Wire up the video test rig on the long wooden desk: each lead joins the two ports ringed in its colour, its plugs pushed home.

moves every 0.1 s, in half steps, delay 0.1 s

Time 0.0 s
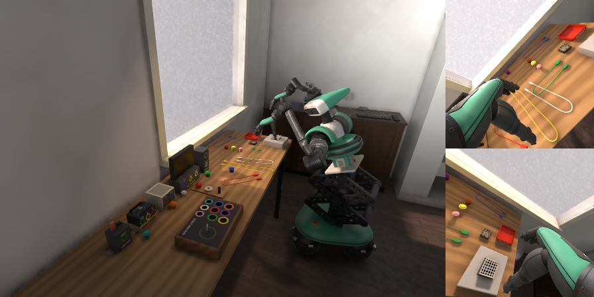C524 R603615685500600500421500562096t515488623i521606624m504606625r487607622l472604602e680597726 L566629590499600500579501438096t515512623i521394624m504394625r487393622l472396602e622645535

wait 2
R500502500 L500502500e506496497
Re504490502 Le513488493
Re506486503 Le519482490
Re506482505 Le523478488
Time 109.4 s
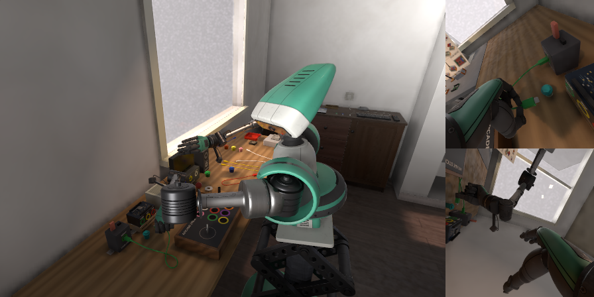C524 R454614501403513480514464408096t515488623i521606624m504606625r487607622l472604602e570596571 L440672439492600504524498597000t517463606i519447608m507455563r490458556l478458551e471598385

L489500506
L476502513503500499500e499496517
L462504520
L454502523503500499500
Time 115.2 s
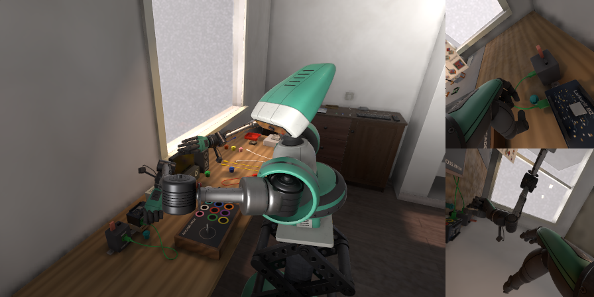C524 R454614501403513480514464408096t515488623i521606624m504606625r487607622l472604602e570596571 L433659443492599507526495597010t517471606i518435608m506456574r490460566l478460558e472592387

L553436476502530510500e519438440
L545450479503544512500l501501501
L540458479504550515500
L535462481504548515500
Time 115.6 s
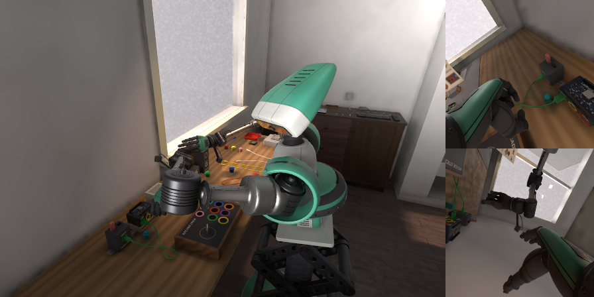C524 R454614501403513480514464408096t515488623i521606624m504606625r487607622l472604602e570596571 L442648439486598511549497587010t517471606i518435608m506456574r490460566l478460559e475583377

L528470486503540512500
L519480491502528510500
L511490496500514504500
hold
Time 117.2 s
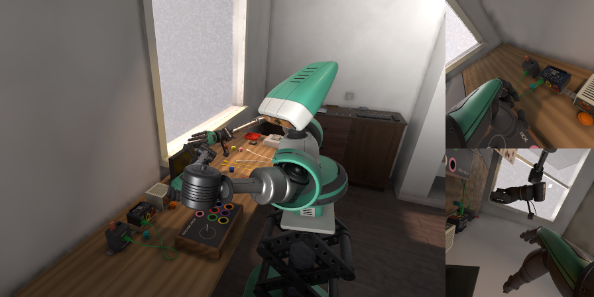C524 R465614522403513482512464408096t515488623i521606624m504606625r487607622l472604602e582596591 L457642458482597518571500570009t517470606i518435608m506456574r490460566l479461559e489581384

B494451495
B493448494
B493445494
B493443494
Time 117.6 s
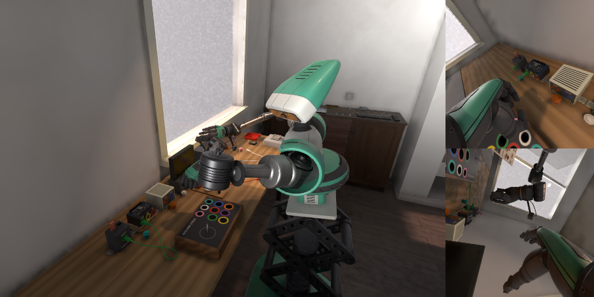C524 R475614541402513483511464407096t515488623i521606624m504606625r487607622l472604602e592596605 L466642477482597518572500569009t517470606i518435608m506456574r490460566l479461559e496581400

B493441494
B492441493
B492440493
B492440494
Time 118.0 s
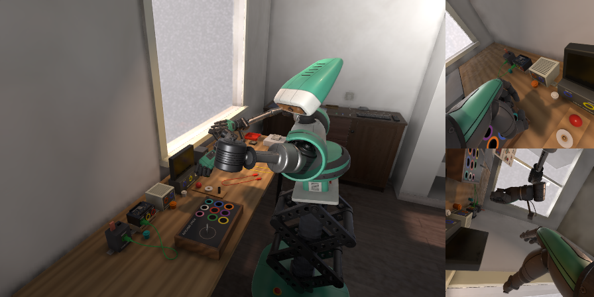C524 R491614570402513485509464407096t515488623i521606624m504606625r487607622l472604602e611596633 L481642506482597518574501567009t517470606i518435608m506456574r490460566l479461559e510581431

B493441494
B493442494
B493444494
B493446494
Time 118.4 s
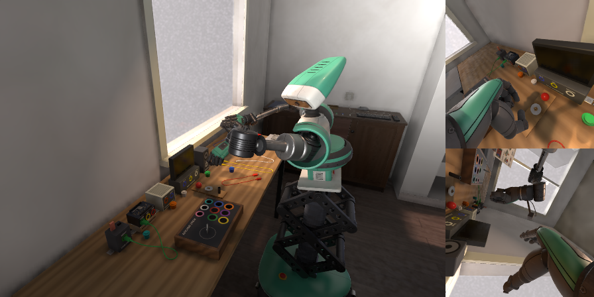C524 R505614594402513487507464407096t515488623i521606624m504606625r487607622l472604602e626596656 L494642530483597519575501566009t517470606i518435608m506456574r490460566l479461559e522581455

B493449494
B494452495
B495457495
B495461495
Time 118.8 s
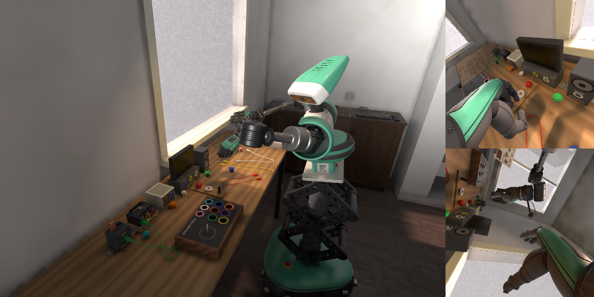C524 R517614612402513488506464407096t515488623i521606624m504606625r487607622l472604602e636596670 L504642548483597519576501565009t517470606i518435608m506456574r490460566l479461559e529581470

B495465496
B496470497
B497476498
B498481498
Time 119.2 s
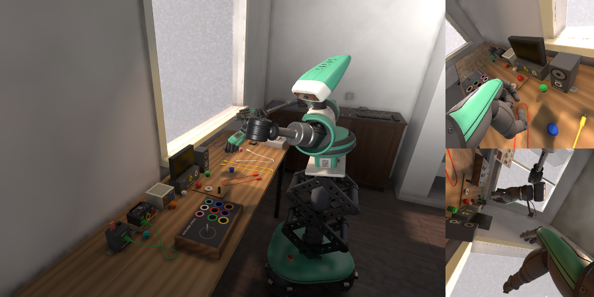C524 R526614627401513490505464407096t515488623i521606624m504606625r487607622l472604602e648596685 L512642563483597519577501564009t517470606i518435608m506456574r490460566l479461559e538581487

B499486498
B499492499
hold
hold
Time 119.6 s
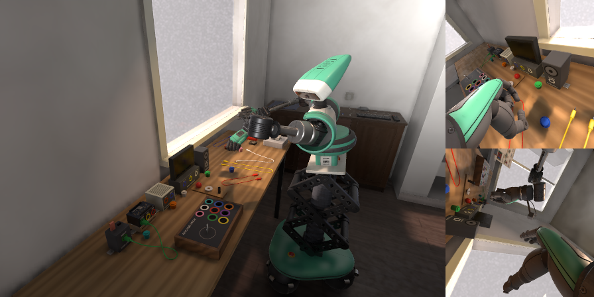C524 R528614631401513490505464407096t515488623i521606624m504606625r487607622l472604602e650596688 L514642567483597519577501564009t517470606i518435608m506456574r490460566l479461559e540581491

hold
hold
hold
hold
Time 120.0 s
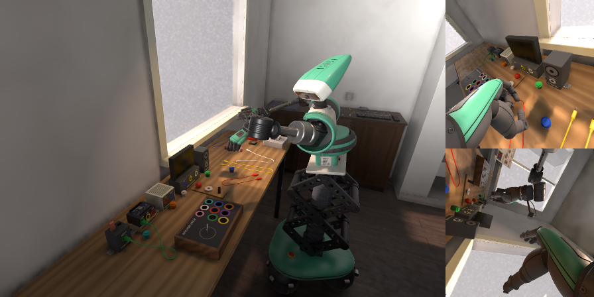C524 R528614630401513490505464407096t515488623i521606624m504606625r487607622l472604602e650596688 L514642566483597519577501564009t517470606i518435608m506456574r490460566l479461559e540581490

hold
hold
hold
R497500501499502497500
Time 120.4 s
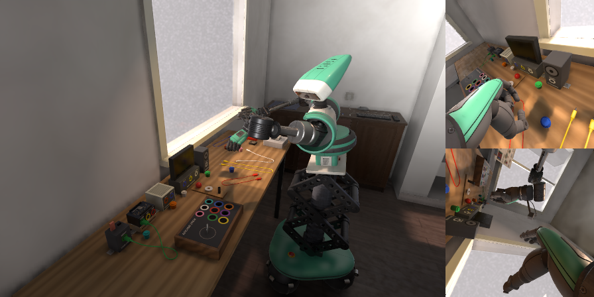C524 R528614630401513490505464407096t515488623i521606624m504606625r487607622l472604602e650596688 L514642566483597519577501564009t517470606i518435608m506456574r490460566l479461559e540581490

R494500504498504493500
R489498509496508488500
R483498513494514481500e498506499
R479498518491518476500e496508501
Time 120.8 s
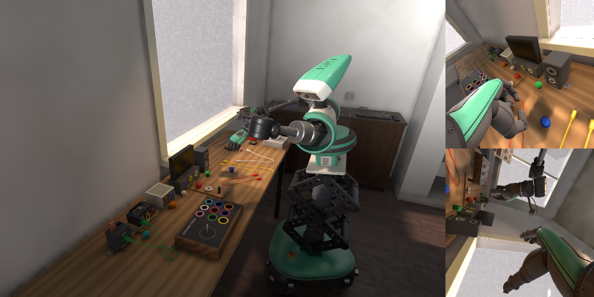C524 R525614632403522496496461408096t515488623i521606624m504606625r487607622l472604602e650596688 L514642566483597519577501564009t517470606i518435608m506456574r490460566l479461559e540581491

R480498523488522473500e496504501
R480496527483526469500
R483490530480530466500e494504498
R488496534477534463500e492504499
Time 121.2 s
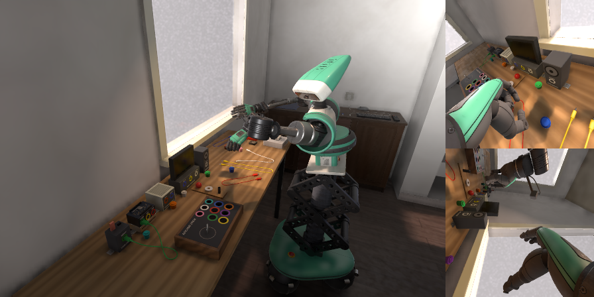C524 R521614638411545509469455416096t515488623i521606624m504606625r487607622l472604602e648597688 L514642566483597519577501564009t517470606i518435608m506456574r490460566l479461559e540581490

R495492539475538462500e492504499
R503494541471542461500e494510500
R512488544469544462500e494506498
R524492542469546462500e496510501
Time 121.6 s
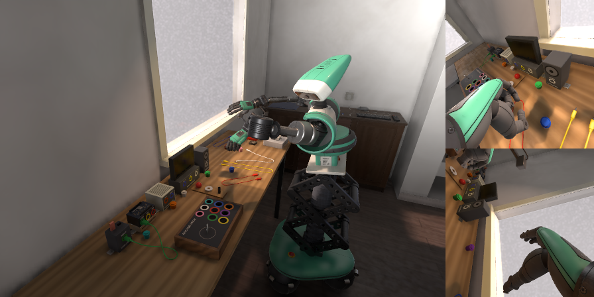C524 R521614646430568520437453438096t515488623i521606624m504606625r487607622l472604602e647598688 L514642566483597519577501564009t517470606i518435608m506456574r490460566l479461559e540582490

R533490541468550464500e492508499
R540490539468552464500e492508499
R547486535469550466500e494502498
R555488531470550469500e494506498
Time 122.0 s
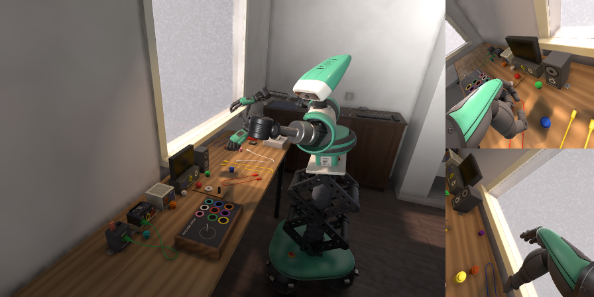C524 R530613655459589520410464477096t515488623i521606624m504606625r487607622l472604602e646599688 L514642566483597519577501564009t517470606i518435608m506456574r490460566l479461559e540581490

R558486528472548471500e494510500
R559488526475546475500e494508500
R556490523481542476500e494508500
R553486518484536480500e494504498
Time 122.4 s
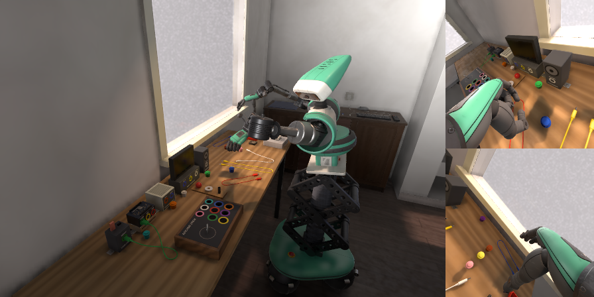C524 R545610662486599509403484521096t515488623i521606624m504606625r487607622l472604602e645602688 L514642567483597519577501564009t517470606i518435608m506456574r490460566l479461559e540582490

R548490514485532482500e496504499
R543490510488526485500e496502499
R533494509494520487500e496506501
R521496505496514492500
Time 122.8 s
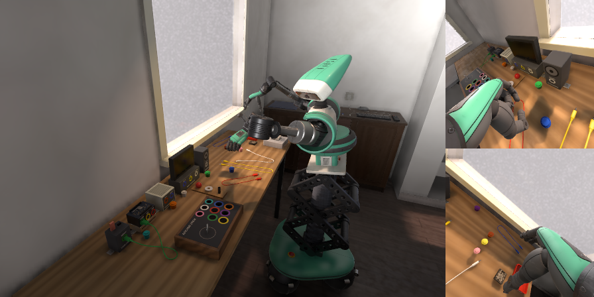C524 R554608664497600501408497539096t515488623i521606624m504606625r487607622l472604602e645602688 L514642566483597519577501564009t517470606i518435608m506456574r490460566l479461559e540581491

R509498503498506495500
R504496501499502497500
hold
hold
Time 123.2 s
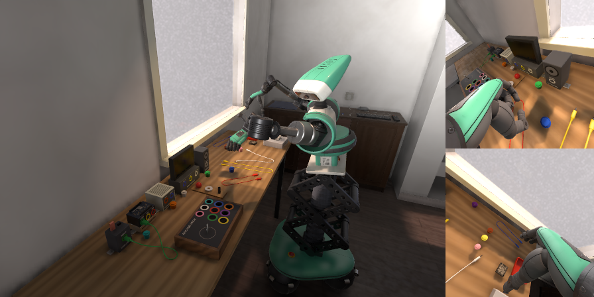C524 R556608664500600500410500544096t515488623i521606624m504606625r487607622l472604602e644602688 L514642566483597519577501564009t517470606i518435608m506456574r490460566l479461559e540582490

hold
R498500499501492503500 L499504508499494497500
R498500499505482504500 L498508518498484495500t500497499i500503499m500500499r500500499l500500499
R498502499506470506500 L496516537494472492500t500499500i500502500m499500500r499500500l500501500
R498502499508458509500 L494522549492462487500t500496499i500503499m500500499r500500499l500500499
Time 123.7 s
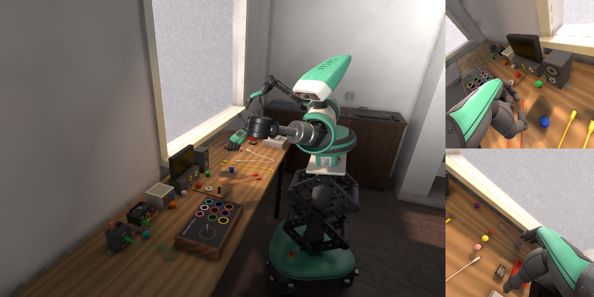C524 R556608664499600502408498538096t515488623i521606624m504606625r487607622l472604602e646603688 L514643568484597518573500568009t517470606i518436607m506456574r490460566l479461559e539582494

R498502499509452511500 L494526555492456487500t500500501i500500501m500500501r500500501l500500501e484506609
R499500497511450512500 L495528558493454489500e496494613
R499500497512452515500 L496528556494452494500m500500501e507484610
R499500497513452517500 L495530553495452496500t500501500e514492608
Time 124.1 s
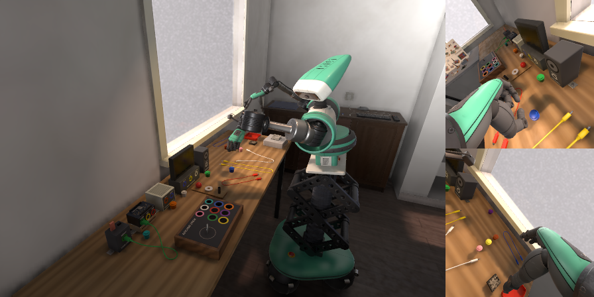C524 R554608664488599508401488500096t515488623i521606624m504606625r487607622l472604602e655604688 L513649581490599507544498590007t517468607i518437608m506457574r490460566l478461560e536581523

R501502498513452519500 L494536549496460499500e516506590
R500502500513454519500 L497546541498472499500e512526570
R498504499514454522500 L498558531500484500500e507540553
R499502497514454526500 L497564522
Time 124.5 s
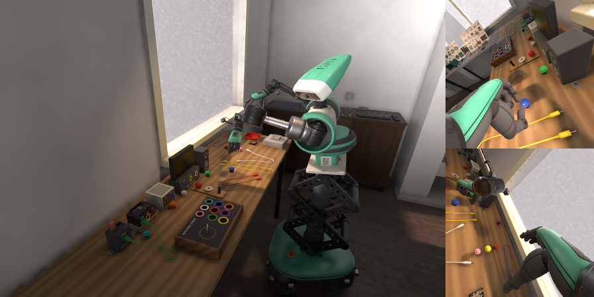C524 R554609664471595511410476464096t515488623i521606624m504606625r487607622l472604602e664604688 L512658591490600501519500598007t517469606i518437608m506457574r490460567l478461560e539586539

R501504498514456528500 L497552516
R501502498516458529500 L499532510
R500504500517460531500 L501514504e499516502
R500504500516462535500
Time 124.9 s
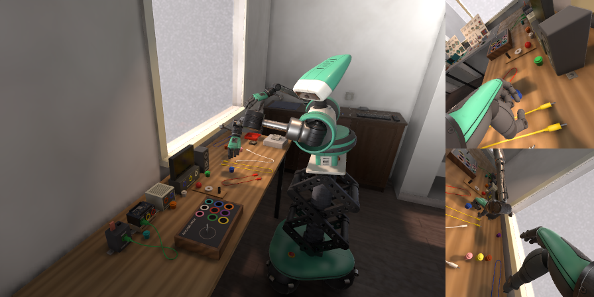C524 R553609664448585508433465434096t515488623i521606624m504606625r487607622l472604602e672603686 L511668594490600502518500598007t517469606i518437608m506457574r490460567l478461560e539592543

R500504500514464539500
R500504500516468541500
R500506500515470543500
R498506499515474543500
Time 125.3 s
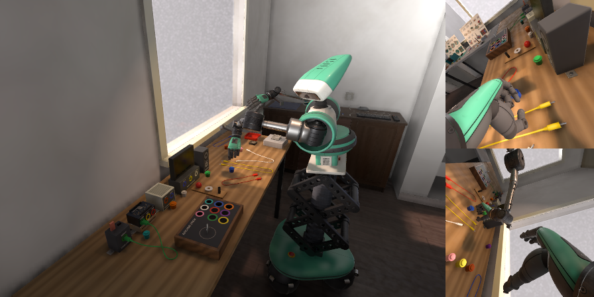C524 R552609664425566501463459417096t515488623i521606624m504606625r487607622l472604602e678600685 L511669594490599502518500598007t517469606i518437608m506457574r490460567l478461560e539592543

R498504499510484533500
R500502500506492521500
R499500497504494514500
R498500493504494514500e497516501 Le502500501
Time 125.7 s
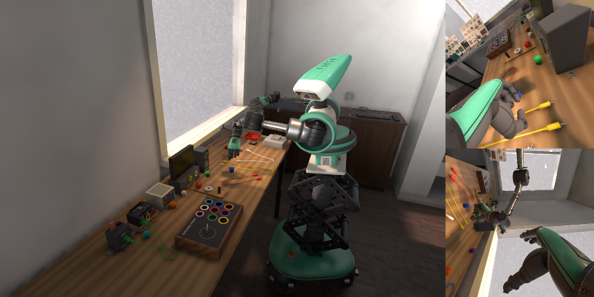C524 R551610664413550496480458411096t515488623i521606624m504606625r487607622l472604602e679599684 L511669594490599502518500598007t517469606i518437608m506457574r490460567l478461560e539592543

R499500496504496514500e498526499
R500506500504496514500
R499506502504496514500
R500498500504496518500e499538496
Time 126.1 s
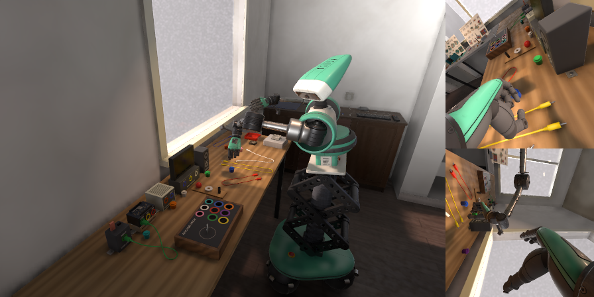C524 R551610663408540495488459410096t515488623i521606624m504606625r487607622l472604602e679605684 L511669594490599502518500598007t517469606i518437608m506457574r490460567l478461560e539593542

R501504498507494530500e494588487
R498506499509492537500e485620476
R497508501508494532500e477606473
R498504499506496521500e482570477
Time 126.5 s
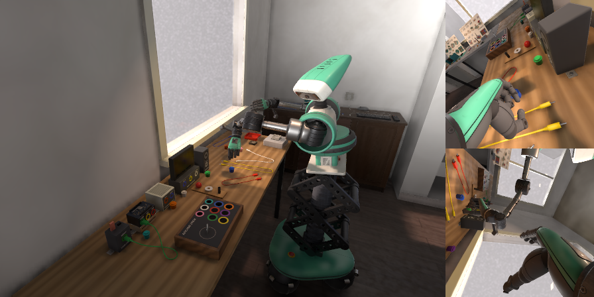C524 R551610663403522492499462408096t515488623i521606624m504606625r487607622l472604602e678620681 L511669594490599502518500598007t517469606i518437608m506457574r490460567l478461560e539593542

R499502497501498509500
hold
hold
hold
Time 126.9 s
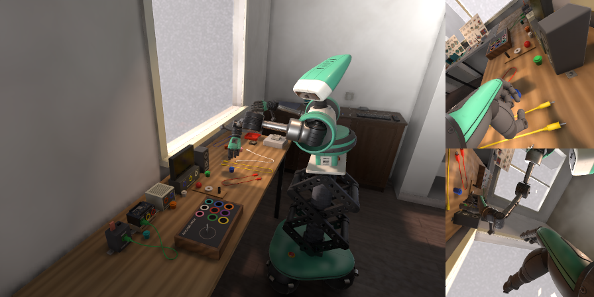C524 R550610663401512491504464407096t515488623i521606624m504606625r487607622l472604602e675630678 L511668594490599502518500598007t517469606i518437608m506457574r490460567l478461560e539592542

L490516503
L480534504
L473548504
R500500500 L473554504501502503500
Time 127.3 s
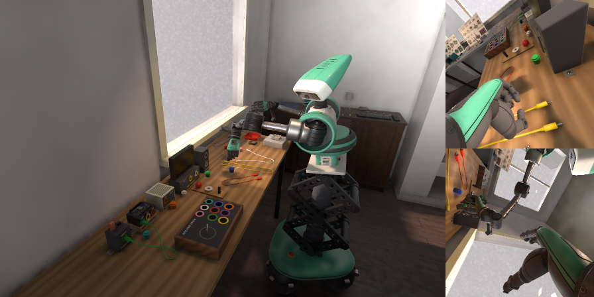C524 R550610663401513491504464407096t515488623i521606624m504606625r487607622l472604602e675629678 L509672594490600502518500598007t517469606i518437608m506457574r490460567l478461560e539595544

L484552503
L494540500
L501526498500500500500
L501514498
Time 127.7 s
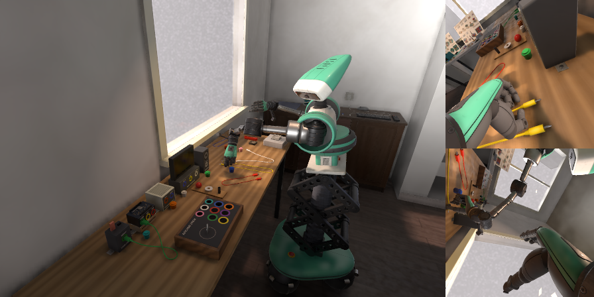C524 R550610663401513491504464407096t515488623i521606624m504606625r487607622l472604602e675629678 L505683595489599502519500598007t517469606i518437608m506457574r490460567l478461560e541603547

hold
hold
hold
Lt500495500i500504500
hold
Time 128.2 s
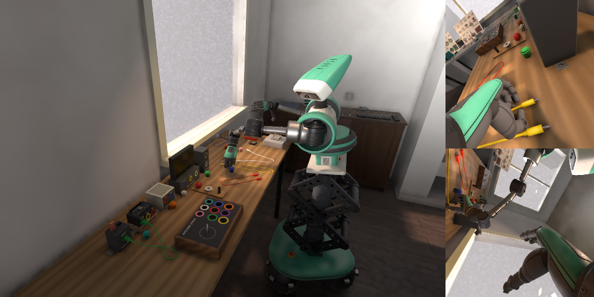C524 R550610663401513491504464407096t515488623i521606624m504606625r487607622l472604602e675630678 L505684595489599502519500598007t517469606i518437607m506457574r490460567l478461560e541603547

L502506501i500504500
Li500504501
Li500504501
Lt500499501i500504501
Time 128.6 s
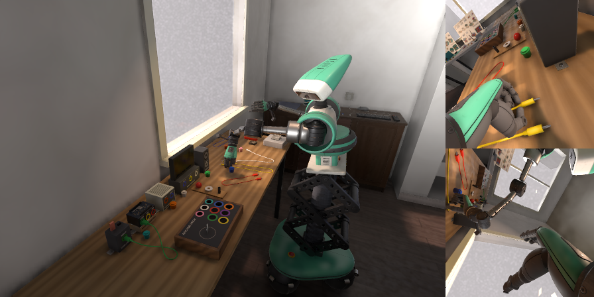C524 R550610663401513491504464407096t515488623i521606624m504606625r487607622l472604602e675630678 L505684595489599502519500598000t518464606i518442607m506457574r490460567l478461560e541603547

Lt500498501i500504501
Lt500497501i500504501
Lt500502500i501504500
L502504501t500499499i500503499m500500499r500500499l501500499
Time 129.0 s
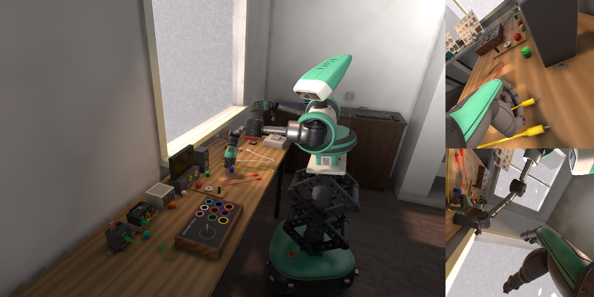C524 R550610663401513491504464407096t515488623i521606624m504606625r487607622l472604602e675630678 L505684595489599502518500598000t517463607i519445608m506457574r490460567l478461560e541603547

L500496500t501494497i501506497m500500497r500500497l501500497e499490502
L500486500t501490495i502508495
L499466497t501492496i502507496m500500497r500500497l501500497
L498448489501502498500t500496498i500505498m500500497r500500497l501500497
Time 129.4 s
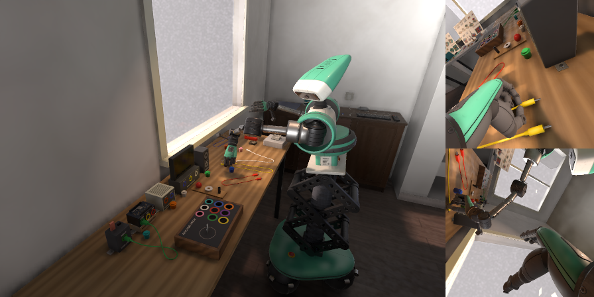C524 R550610664401513491504464407096t515488623i521606624m504606625r487607622l472604602e675630678 L505682595489599502519500598000t518462606i521447607m506456572r490460564l479461557e541601547

L493428472503504497500t500497499i499504498m500500497r500500497
L484414452505506497500m500500497r500500497l500500498
L478410435506506496500t501495498i501505497m500500497r500500497l500500498e482432416
L475416420504506495500t501494497i501506497m500500497l500499498
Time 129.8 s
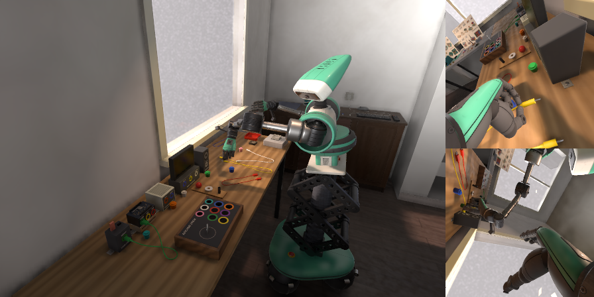C524 R550610664401513491504464407096t515488623i521606624m504606625r487607622l472604602e675630678 L503666587491599505522497597000t517462606i519446608m506456568r490460560l479461554e537592537

L469436405t501493497i501507496m500500497r500499498l500499498
L464458395t501492496i501508495m500500497r500499498
L461472390496496501500t501491496i501509495m500499498l500499499e504480415
L463480392495492502500t501491495r499499499e509482425
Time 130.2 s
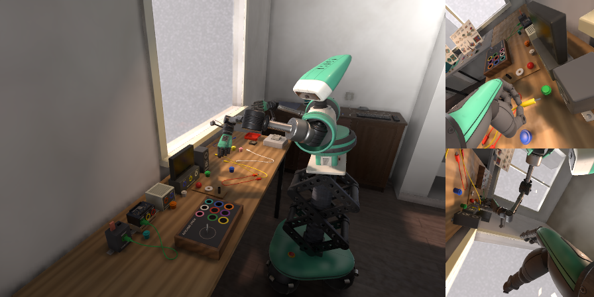C524 R550610663401513491504464407096t515488623i521606624m504606625r487607622l472604602e675630678 L495653563493600506523496597000t517462606i519447608m506456564r490460557l479459552e536581511

L471486418495494502500m500499499l500499499e509492444
L482490447495496502500t501492496i501508495r500499499
L492496474t501493497i501507496r500499499
Lt501496498i501504498r500498499
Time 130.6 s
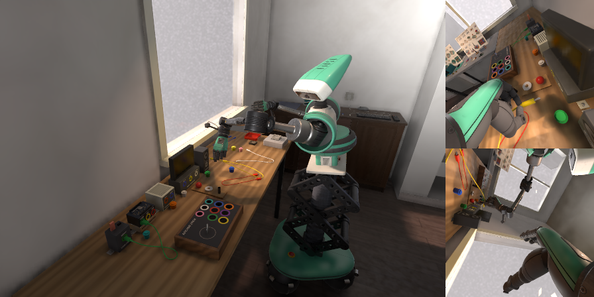C524 R550610663401513491504464407096t515488623i521606624m504606625r487607622l472604602e675629678 L491651550491600503520499598000t517462606i519447608m506455563r490459557l478459551e537580503

hold
hold
Lm500500501
hold
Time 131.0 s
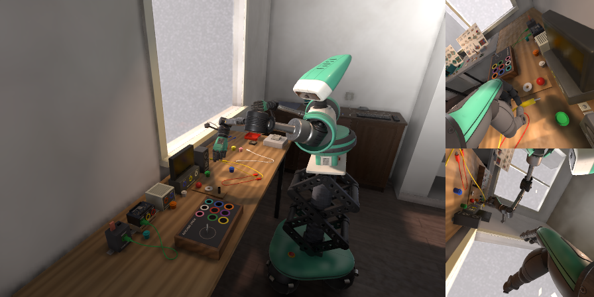C524 R550610663401513491504464407096t515488623i521606624m504606625r487607622l472604602e675629678 L491651550491600503520499598000t517462606i519447608m506455563r490457556l478458551e537580502

R501500498501500498500
R500500494499496496500
R500500487496494492500e493502502
R502500482496492488500e489506501
R501504477495490484500e487504502
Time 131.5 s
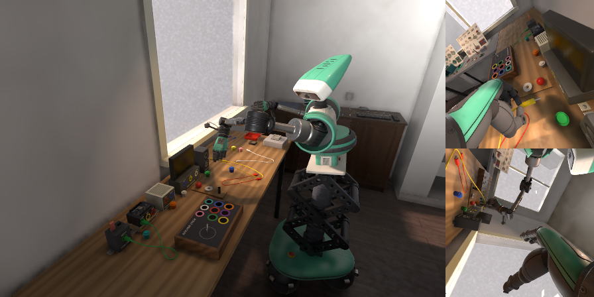C524 R550611661402517488505462408096t515488623i521606624m504606625r487607622l472604602e674629679 L491651550491600503520499598000t517462606i519447608m506455564r490457556l478458551e537580502

R503504473494488479500e485498506
R503506472492488474500e483496507
R504508470494488468500e478496507
R506508470495490465500e477496507
